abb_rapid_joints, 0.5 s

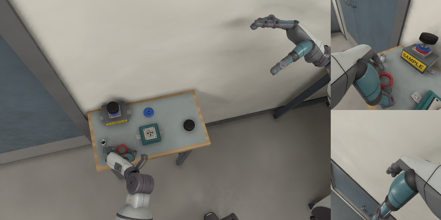R joints 30 51 10 128 -90 42 -113, 569 -240 610, 16 99 -5, 96 -15 23, 119, tips 21 -14 152, 30 130 154, 6 130 155. L joints 15 39 -28 116 -5 -67 109, 630 247 12, 49 -36 -79, -60 -80 0, 32, tips 24 -22 137, 24 -94 138, 9 -54 93. Torso joints 551. Camera 341 266 1284, 27 -21 -94, -48 -88 6
T_ROB_R: MoveAbsJ [30.5,51.5,10.4,127.7,-90.0,41.6,-112.9], vmax, fine, tool0;
T_ROB_R: g_MoveTo 119.0;
T_ROB_R: Set_thumb [21.3,-13.6,151.9];
T_ROB_R: Set_index [29.9,129.6,153.6];
T_ROB_R: Set_middle [5.8,130.2,154.5];
T_ROB_L: MoveAbsJ [14.5,38.5,-27.6,116.2,-5.5,-66.8,109.1], vmax, fine, tool0;
T_ROB_L: g_MoveTo 32.2;
T_ROB_L: Set_thumb [23.8,-21.5,137.3];
T_ROB_L: Set_index [23.7,-94.2,138.4];
T_ROB_L: Set_middle [8.8,-54.1,92.9];
Set_torso [551.3];

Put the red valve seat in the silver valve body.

T_ROB_R: MoveAbsJ [30.4,51.4,10.3,127.6,-90.0,41.6,-113.0], vmax, fine, tool0;
T_ROB_R: Set_thumb [21.2,-13.5,151.9];
T_ROB_R: Set_middle [5.7,130.2,154.5];
T_ROB_L: MoveAbsJ [14.6,38.1,-28.0,115.2,-6.1,-66.0,109.5], vmax, fine, tool0;
T_ROB_L: g_MoveTo 29.1;
T_ROB_L: Set_thumb [23.8,-25.0,133.3];
T_ROB_L: Set_index [24.2,-91.2,135.4];
T_ROB_L: Set_middle [8.8,-54.4,92.6];
